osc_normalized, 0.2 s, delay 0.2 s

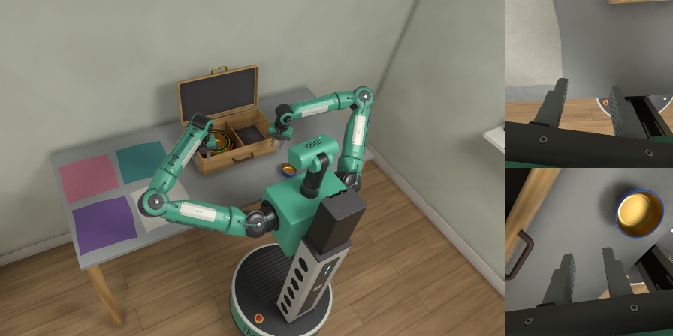R 426 -101 976, 1 1 -100, -70 -71 -1, 31. L 442 300 1045, 1 -1 -100, -25 -97 0, 46. Base. Camera -589 790 2293, 53 -40 -75, -50 -86 11

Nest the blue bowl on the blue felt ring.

[-0.054, -0.054, -0.174, 0.000, 0.000, 0.000, 0.44, 0.000, 0.000, 0.000, 0.000, 0.000, 0.000, 0.17, 0.000, 0.000, 0.000]
